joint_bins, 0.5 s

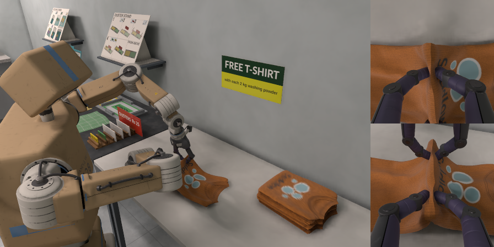R joints 87 -7 -110 101 -37 -58 -132, 410 124 875, 65 52 -56, 62 -78 0, 2, tips 0 -11 144, 0 8 144. L joints 112 6 -123 84 -68 8 -65, 484 184 877, 21 17 -96, 62 -78 0, 3, tips 0 11 144, 0 -9 144. Torso joints 451. Base. Camera 206 -847 1579, 24 87 -44, 96 -29 -5

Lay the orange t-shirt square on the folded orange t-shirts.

136 129 165 138 70 134 156 0 128 128 128 128 128 128 147 130 136 129 115 145 123 0 128 128 128 128 128 128 128 128 128 128
